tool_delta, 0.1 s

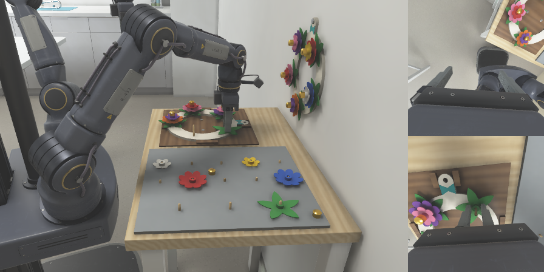R 79 443 917, 0 100 0, 6 0 -100, 23. L -263 222 1137, 0 100 0, 37 0 -93, 110. Base. Camera 473, 1 47 89, 100 -1 0

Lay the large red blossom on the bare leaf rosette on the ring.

R500500479500500500500 L500500500500500500500
